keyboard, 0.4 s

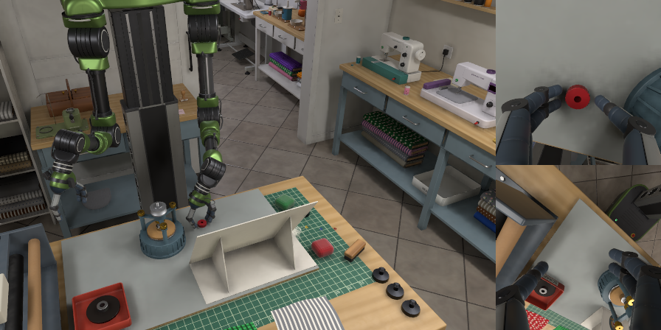R -609 900 1100, 0 100 1, 38 -1 93, 90, tips 0 -54 146, 12 53 146, -12 53 147. L -187 1095 1252, 0 100 0, -77 0 -64, 48, tips 0 33 146, 12 -32 147, -12 -32 147. Base. Camera 1971, 0 55 83, 100 0 0

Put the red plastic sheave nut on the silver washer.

L> f5 x33 thumb 0 -10 -2 index 0 8 -1 middle 0 8 -1
